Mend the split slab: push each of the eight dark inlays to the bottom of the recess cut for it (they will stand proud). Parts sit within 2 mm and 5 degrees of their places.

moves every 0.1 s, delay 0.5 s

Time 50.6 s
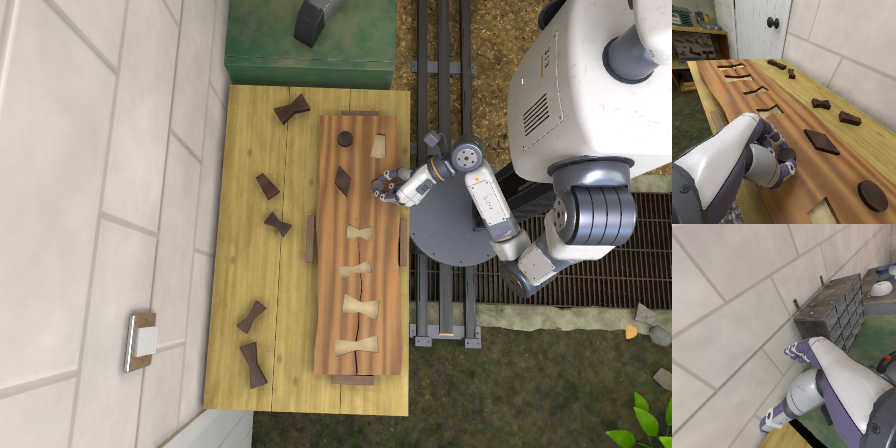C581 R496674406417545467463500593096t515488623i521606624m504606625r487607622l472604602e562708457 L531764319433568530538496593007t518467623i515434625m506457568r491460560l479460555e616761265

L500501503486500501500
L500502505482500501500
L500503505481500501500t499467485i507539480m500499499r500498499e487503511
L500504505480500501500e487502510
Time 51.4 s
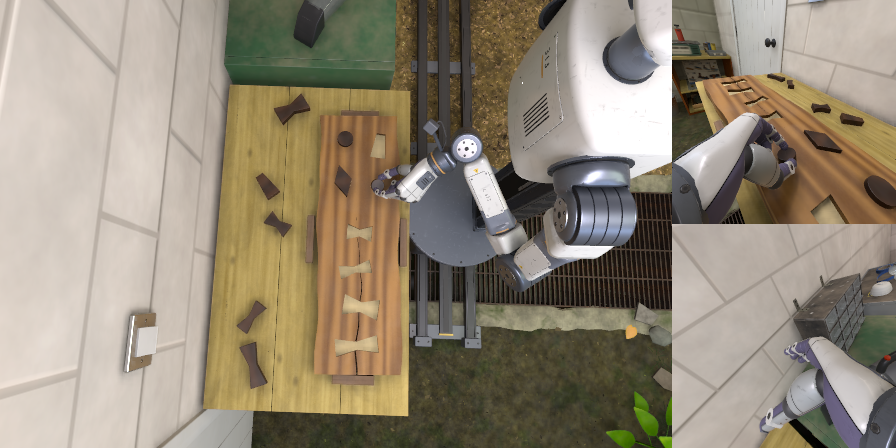C581 R496674406417545467463499593096t515488623i521606624m504606625r487607622l472604602e562708457 L531764320433572516537515592007t518467623i515433625m506456563r490458556l478458551e614761268

L501513499t497472487
L501512499t501469484i506540479
L500511499
hold
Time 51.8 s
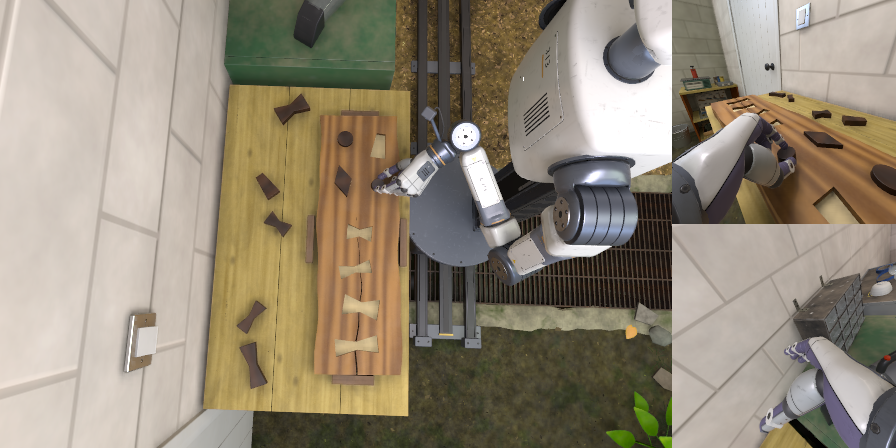C581 R496674406417545467463500593096t515488623i521606624m504606625r487607622l472604602e562708457 L531765321431573501537533587006t519464622i515432626m506455562r490457556l478458551e609762272

hold
L499505499500500499500t499485494i502523493
L499501499500500500500t499500500i500501500
L499500500t500502500i500498500
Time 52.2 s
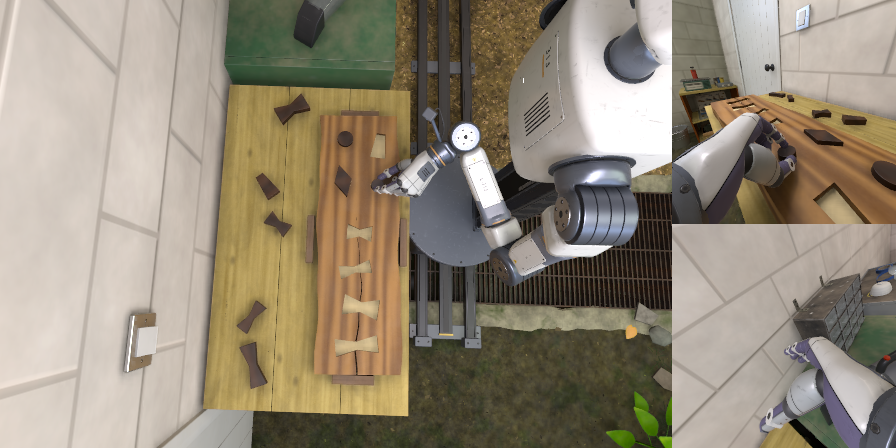C581 R496674406417545467463500593096t515488623i521606624m504606625r487607622l472604602e562708457 L532766322431572501537534587005t521462621i517430626m506455562r490457556l478458551e610762271

L499499500501500499500t500504500i500495500
L499497499505500498500t498512501i500491499m500501503r500501502l500501502
L500495499509500497500t496517502i499492499m500502507r500504503l500502504
L500494499512500496500t495513502i499498499m500502507r500501505l500501503
L500495500512500496500i499502500m500501507r500501503l501502503
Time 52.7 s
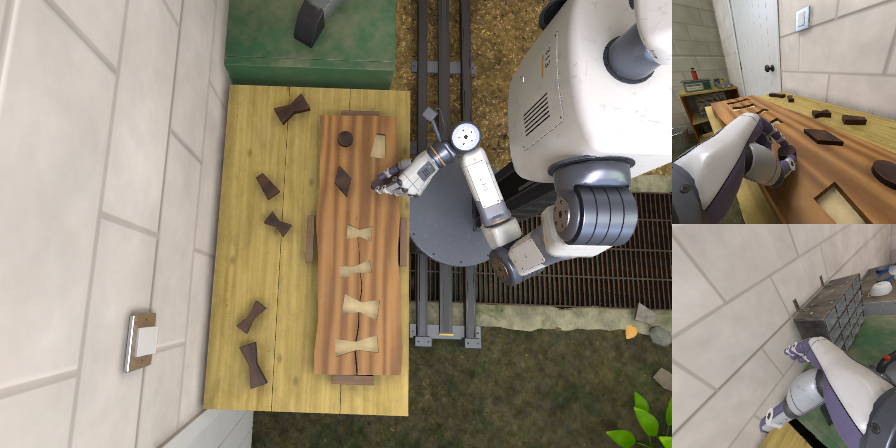C581 R496674406417545467463500593096t515488623i521606624m504606625r487607622l472604602e562708457 L532766322430572501536535586006t521463622i517430626m506455562r490457556l478458551e610762271

L501494502511500496500t497503501i499503500m500500505r500499505l501502503e501500501
L502494504511500496500i499502500
L501494504511500496500t499500500m500499502r500499503
L502495505511500496500r500500502l500500501
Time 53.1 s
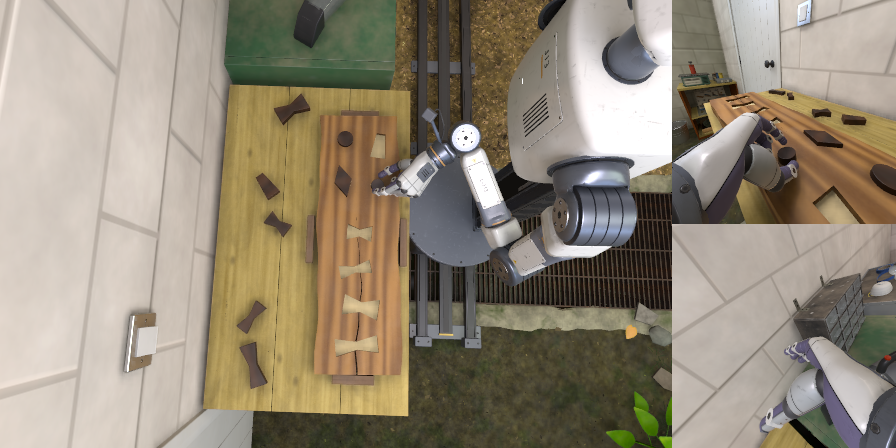C581 R495674406417545467463500593096t515488623i521606624m504606625r487607622l472604602e562708457 L532765321432573505537528588020t520474623i517422625m506456565r490459558l478460553e611762272

L502496506512500496500m500500501
L503498506511500496500l500499501
L501501504507500498500r500501501
L501505502l501499501
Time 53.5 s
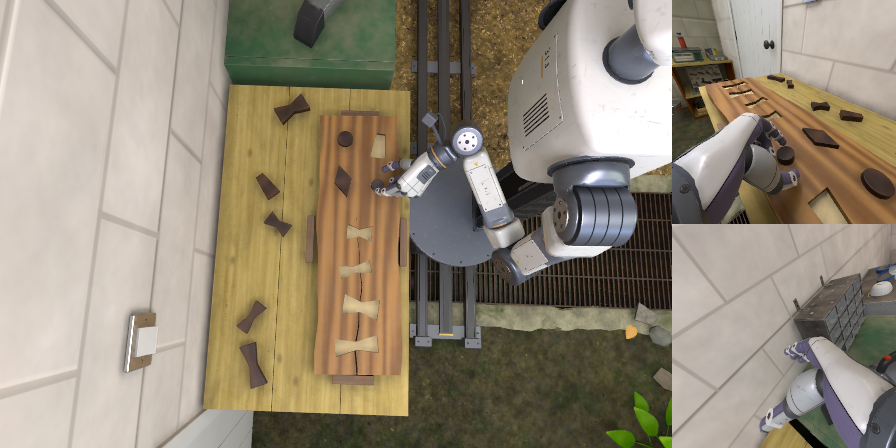C581 R495674406417545467463500593096t515488623i521606624m504606625r487607622l472604602e562708457 L532762323436575517538511592026t515482624i515424625m506457573r490459563l479462557e612762272

L501508500
L501510499l500500501
L502512499
L502515499e502499492
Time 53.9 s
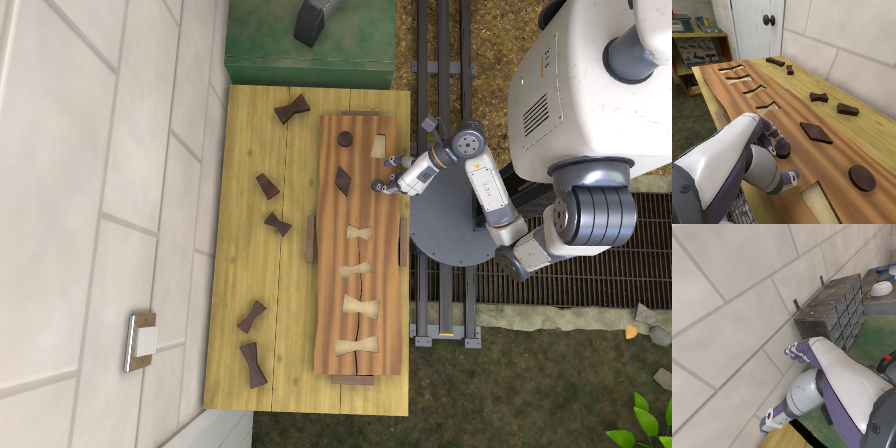C581 R496674406417545467463500593096t515488623i521606624m504606625r487607622l472604602e562708457 L533761325441575530538494592026t515481624i515424625m506457574r490459565l478462558e614762275

L502517499
L502519500i497496501
L502519501i495494502
Li493493502
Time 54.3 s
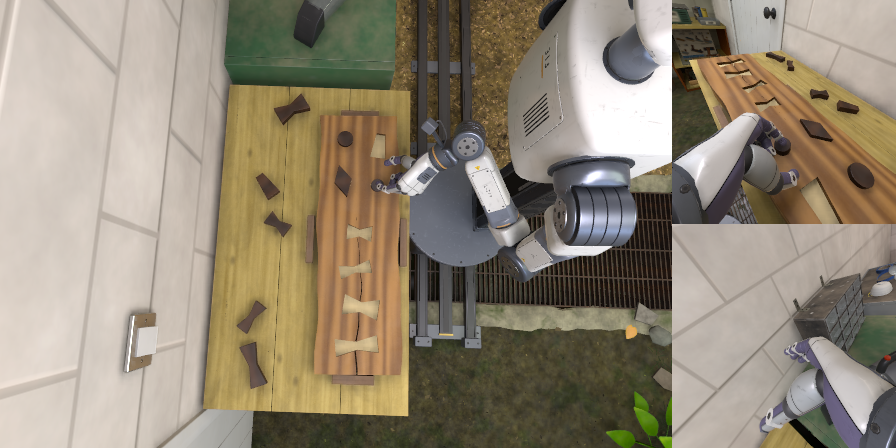C581 R496674406417545467463499593096t515488623i521606624m504606625r487607622l472604602e562708457 L533762326440574531538492592025t515481624i516426625m506457574r490460566l479461559e616762274

Li492492502
Li491491501
Li491491501
L498509500501500495500i490490501
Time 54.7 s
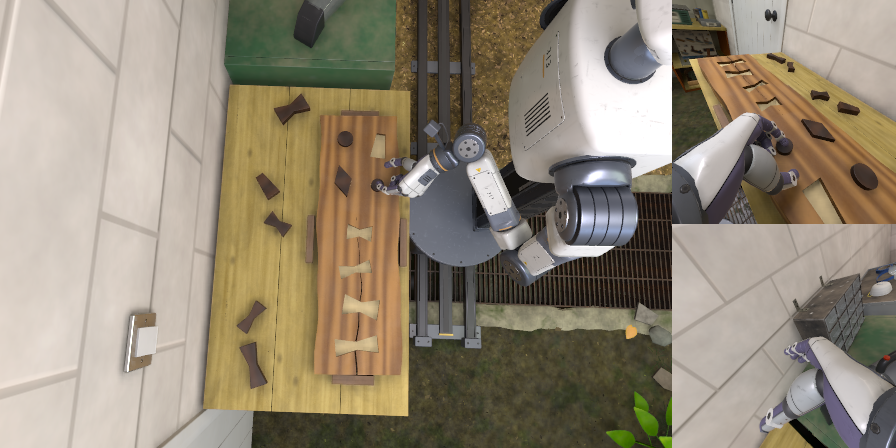C581 R496673406417545467463499593096t515488623i521606624m504606625r487607622l472604602e562708457 L534764325438572531538494592023t515481624i520430624m506457574r490460566l478461560e616761272

L494493498500500498500i490490501
L482485492500501500500i490489501
L466485485500503500500e473500494
L456492481499505499500i500503499e466498489
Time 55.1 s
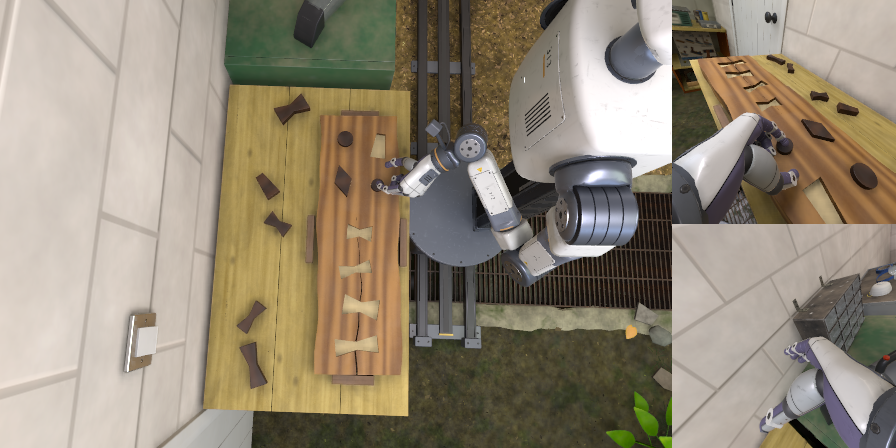C581 R496674406417545467463499593096t515488623i521606624m504606625r487607622l472604602e562708457 L534764325437572530538495592023t515481624i519429625m506457574r490460566l478461560e617761271

L451499480498505498500i502507499e466497486
L450503479498505498500e469495485
L450504480498505499500i502503499e470494484
L449504479498505499500e470493484
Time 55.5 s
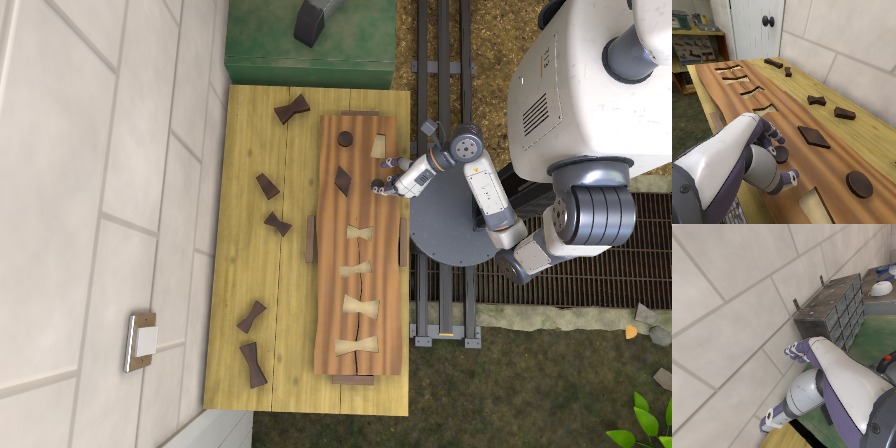C581 R495674406417545467463500593096t515488623i521606624m504606625r487607622l472604602e562708457 L529760323438572530540496592029t515481624i513418627m506457574r490460566l478461560e614762272

L450504479498505499500e470491485
L449504479498506499500e470490486
L450504479498506499500e471489487
L451504480498505499500e471488489
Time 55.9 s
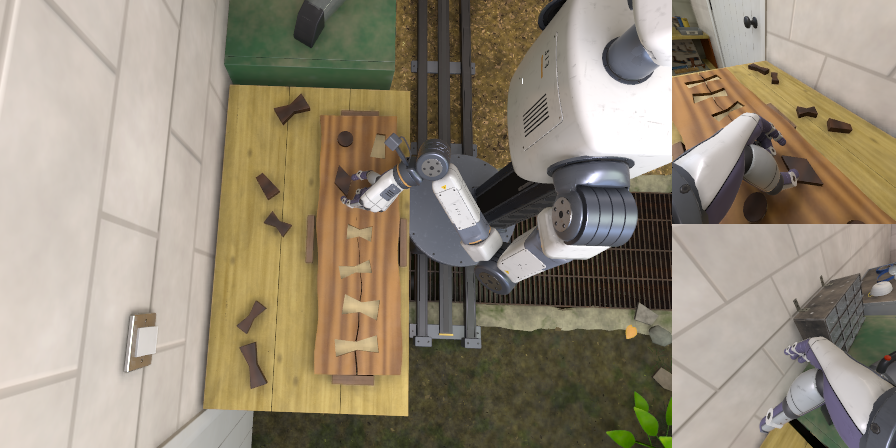C581 R495674406417545467463500593096t515488623i521606624m504606625r487607622l472604602e561708457 L510760315442574533546497589026t515481624i514424626m506457574r490460566l478461560e601761267

L453505481498505500500e473488490
L458508483498504500500e477489492
L467512486499503500500
L478513491499502500500
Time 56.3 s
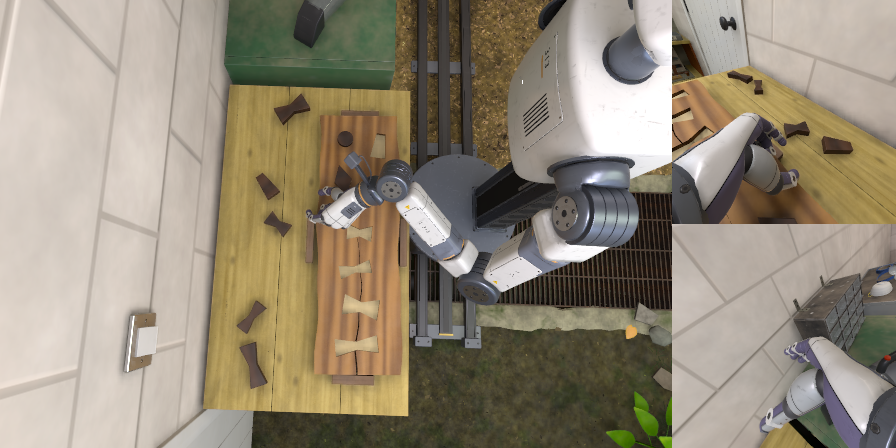C581 R495674406417545467463499593096t515488623i521606624m504606625r487607622l472604602e562708457 L491761307445576535552498585026t515481624i515425625m506457574r490460566l478461560e588758261

L489514496
L498511499
hold
hold
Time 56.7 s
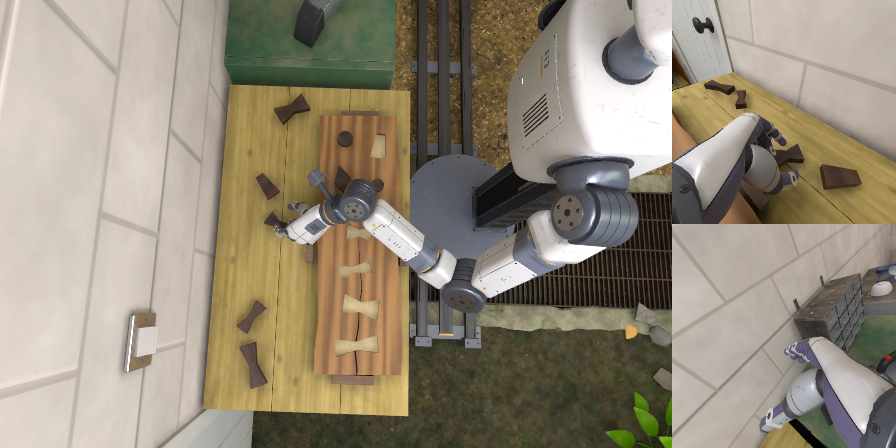C581 R495674406417545468463499593096t515488623i521606624m504606625r487607622l472604602e561708457 L471764299449578537558500581026t515481624i515425625m506457574r490460566l478461560e577753257

hold
hold
L500507502500501500500t500496500i500504500
L500513502
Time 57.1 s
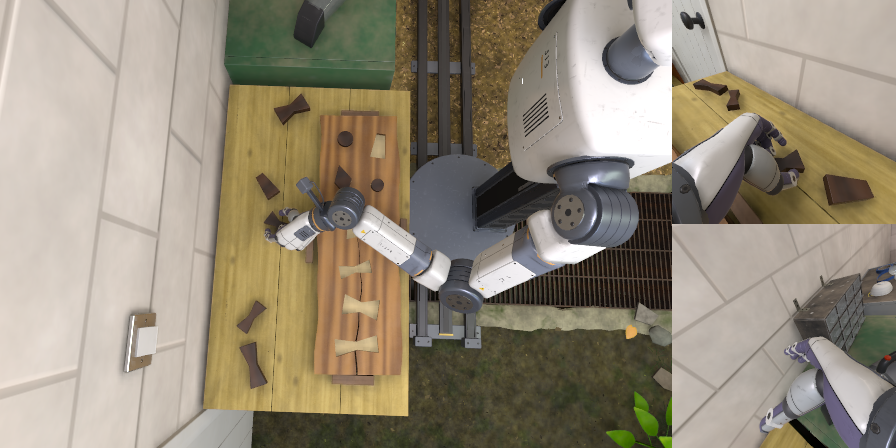C581 R495674406417545467463500593096t515488623i521606624m504606625r487607622l472604602e561708457 L466769297449578537559500581026t515481624i515425625m506457574r490460566l478461560e575752257

L500514502
L500509500t500497500i500504500
L500505500t500497500
Lt500497500i500504500
L500500500t500497500i500504500
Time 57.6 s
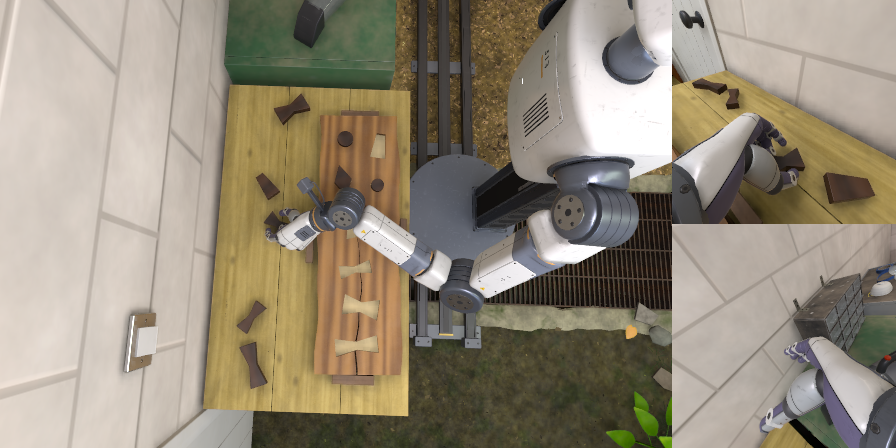C581 R495674406417545467463500593096t515488623i521606624m504606625r487607622l472604602e562708457 L466770297450578538560500580023t515480624i515427625m506457574r490460566l478461560e575752257

Lt500497500
Lt500497500i500504500
Lt500496500i500504500
Li500504500
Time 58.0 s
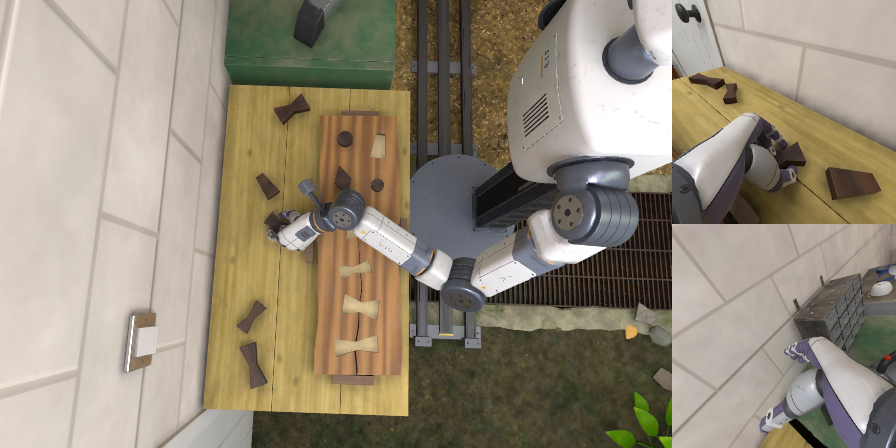C581 R495674406417545467463500593096t515488623i521606624m504606625r487607622l472604602e562708457 L466774298450578538560500580017t515476624i515431625m506457574r490460566l478461560e576753257

Lt500496500i500504500
Lt500496499i500505499
L501494500500499500500t501489497i502511496m500500497r500500497l501499498
L502484500500498500500t501484495i502515494
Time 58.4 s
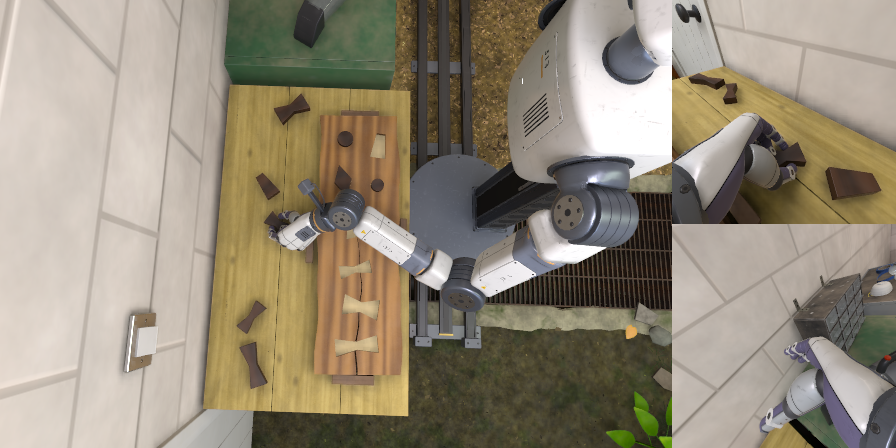C581 R495674406417545467463500593096t515488623i521606624m504606625r487607622l472604602e562708457 L467774298450578538560500580012t515472624i516435625m506457574r490460566l478461560e576753258

L511474499500494500500m500500497r500500497l501500497e499500500
L526470497500489500500t501485495i502513496m500500497r500500497l500500498e506503501
L542473495500486500500t502483494i503514495m500500497l500500498
L551482494500484500500t502480493i503518493m500500497r500500497l500500498
L556490493499483500500t502478492i503522491m500500497r500500497l501499498e531512507
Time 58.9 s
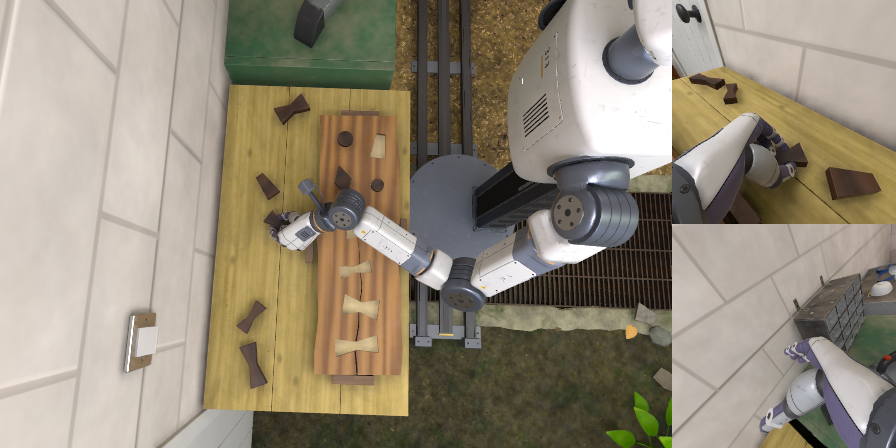C581 R495674406417545467463500593096t515488623i521606624m504606625r487607622l472604602e562708457 L467773298449578537560500580006t515469624i516439625m506457574r490460565l479461559e576753258

L557496493499484499500t503475490i504525489m500500497l500499498e532510506
L557499493499484499500t504471488i506528487m500500497r500499497l500499498e533509506
L556500493500484500500t504468485i506530484m500500497l500500498e539511515
L551501494500485500500l500499498e541511520
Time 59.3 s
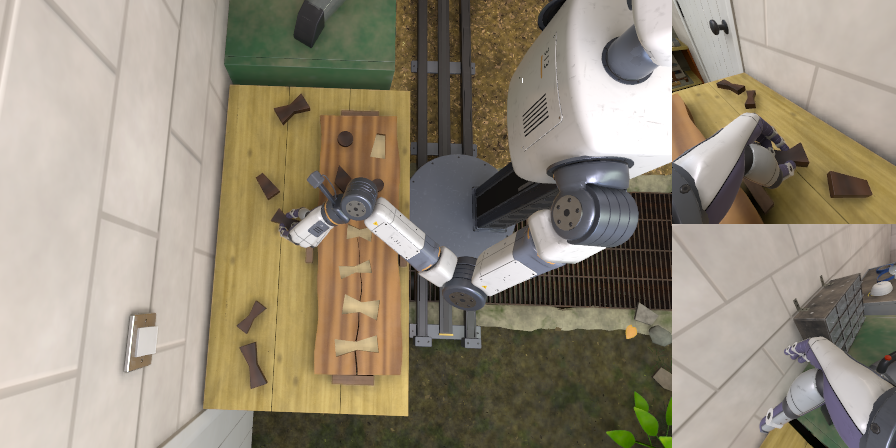C581 R495674406417545467463500593096t515488623i521606624m504606625r487607622l472604602e562708457 L473763297446578532551500586005t515468623i516440624m506456570r490460562l479460556e579754258

L542504495500488500500m500499498r499499499
L530507496499492499500
L517511498
L506511499t503475490i504524489m500499499r500499499l500500499
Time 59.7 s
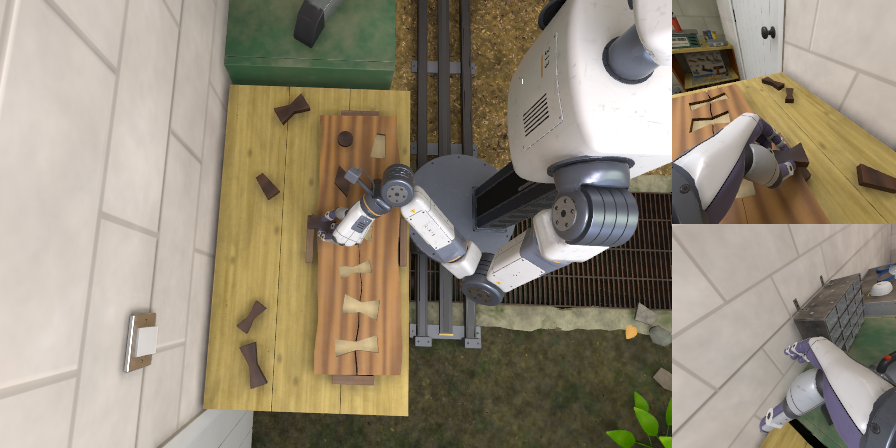C581 R495674406417545467463500593096t515488623i521606624m504606625r487607622l472604602e562708457 L498759293440578517528501596004t515467623i516441624m507456566r491460558l479459553e592758261

L501506500500499500500t502483494i502517493l500499499
L500502500t502487496i502513495r500499499
Lr500499499
Lr500499500
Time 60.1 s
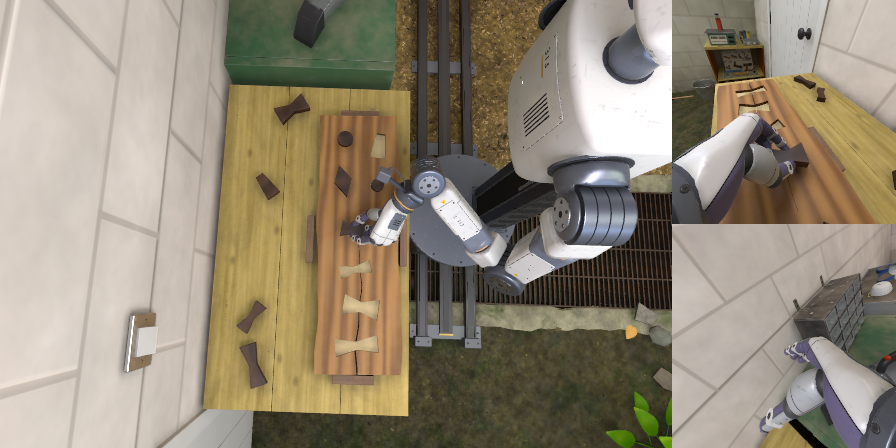C581 R496674406417545467463500593096t515488623i521606624m504606625r487607622l472604602e562708457 L516760290438578506511501599004t515467623i516441625m507455563r490459556l478458551e606761266

hold
L502500500500499500500
L504499500500498500500
L504500500500498500500
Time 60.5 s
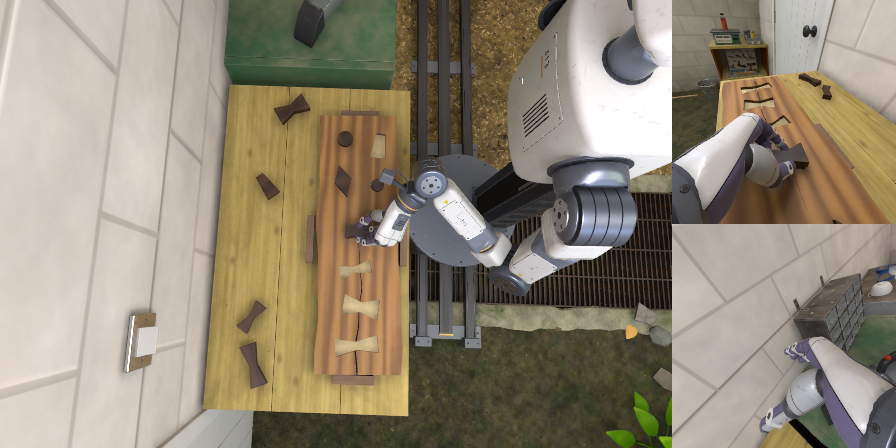C581 R495674406417545467463499593096t515488623i521606624m504606625r487607622l472604602e561708457 L517763290438578505510501600005t515467624i516440625m507454562r490458556l478458551e608761266

L502501500
hold
hold
hold
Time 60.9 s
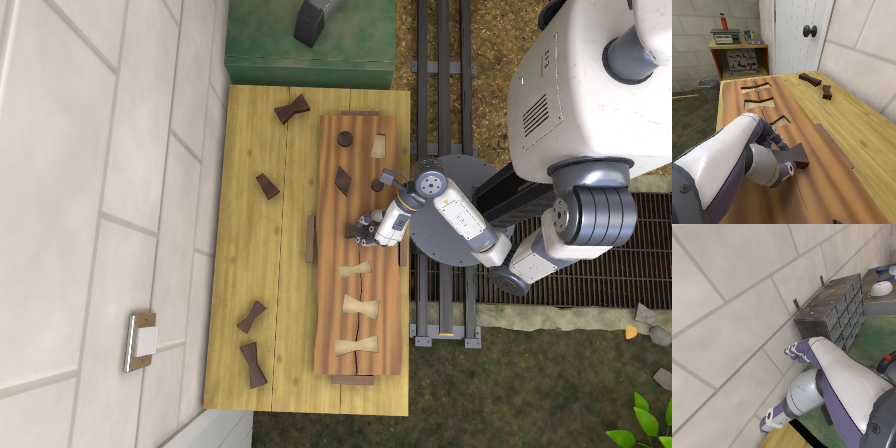C581 R495674405417545467463499593096t515488623i521606624m504606625r487607622l472604602e561708457 L518763290438578505509501600006t515468624i516440625m507454562r490457556l478457550e609761266

L500501500502499500500
L500503499503498501500
L500504499
L500505500
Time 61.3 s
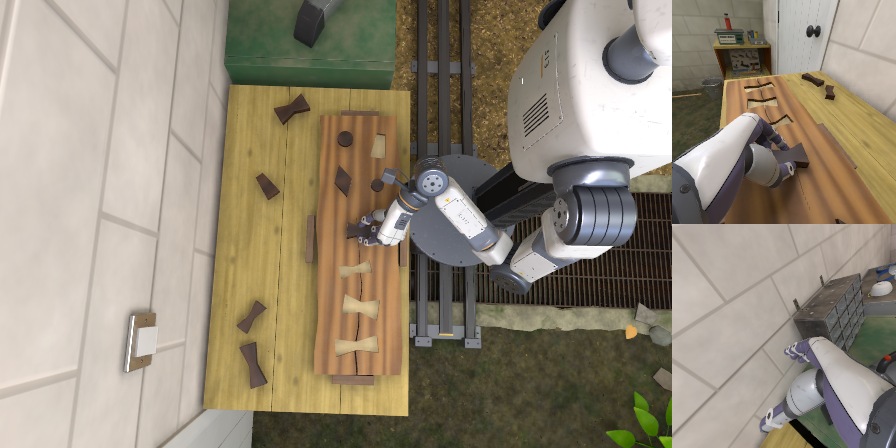C581 R495674406417545467463500593096t515488623i521606624m504606625r487607622l472604602e561708457 L519763290438578504507501600006t515468624i516440625m507454562r490457556l478457550e609761267

L501507500
L502510500
L502513500t503484495i502514495l500501500
L501514500t502480493i502518493
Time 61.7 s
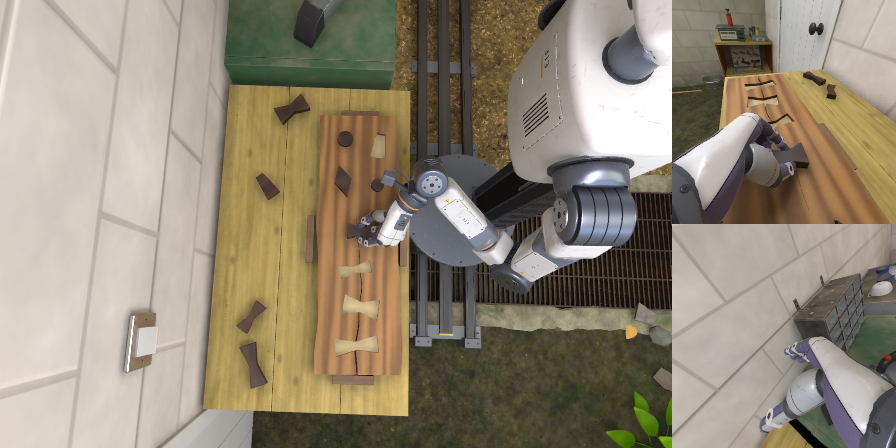C581 R495674406417545467463500593096t515488623i521606624m504606625r487607622l472604602e561708457 L519764290437578504506499600006t515468624i516440625m507454562r490457556l478457550e610762268

L501514500t501477492i503522491
Lt501474489i504525488
L500514501t501471487i504528486
Lt501468485i504530484
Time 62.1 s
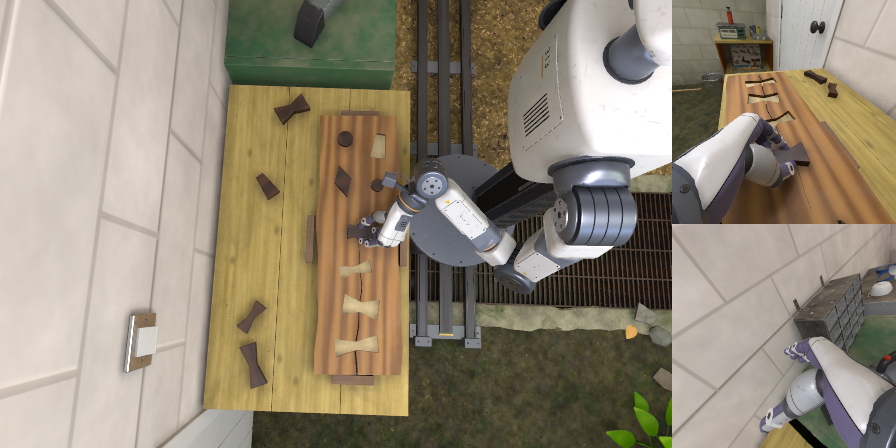C581 R496674406417545467463500593096t515488623i521606624m504606625r487607622l472604602e562708457 L519766290436577505506499600005t517468624i517440625m507454562r490457556l478457550e612761267

hold
L500510500t500483494i501516494e500499497
L500504500501500499500t500501500i499500500e499499497
L500501500501500500500t500503500i500498500
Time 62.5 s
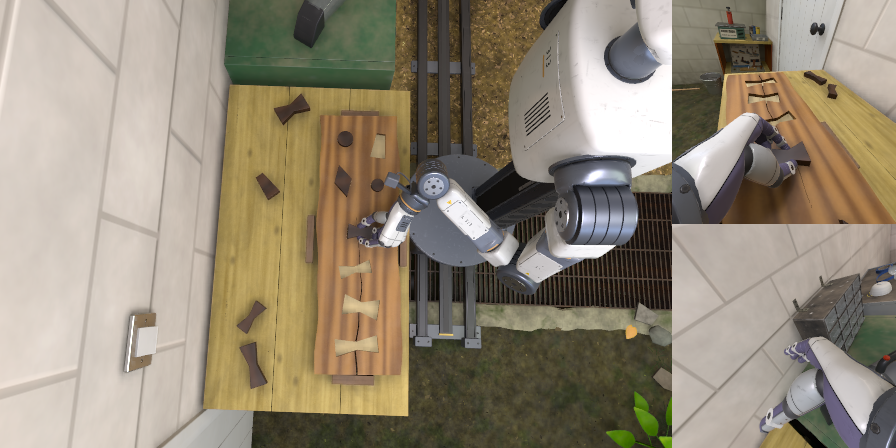C581 R496674406417545467463500593096t515488623i521606624m504606625r487607622l472604602e562708457 L519766290435576505506499600005t518467624i517441624m507454562r490457556l478458550e613761267

L500500500t500504500i500496500
L500495500t500505500i500493500m500501503r500501502l500501501
L500487500502499500500t499506501i499492501m500502507r500504504l501502505
L499483504504500499500t498504501m500502507r500501505l501501504
L498487510504500499500i499497501m500501507r500501503l501502504
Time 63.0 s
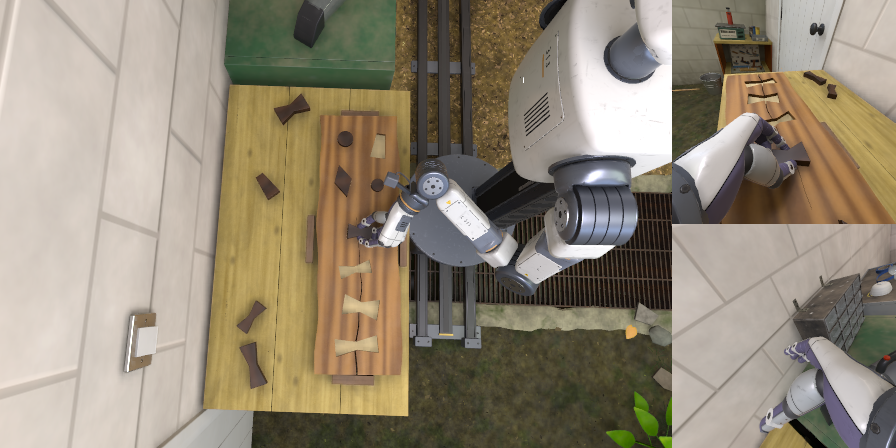C581 R496674406417545467463500593096t515488623i521606624m504606625r487607622l472604602e562708457 L519766290435576505506499600006t517468623i517441624m507454562r490457556l478458550e612761266

L497493513503500499500i499499500m500500505r500499505l501501504
L498498513502500499500l501501504
L499502510502500499500m500500502
L500504505r500500502
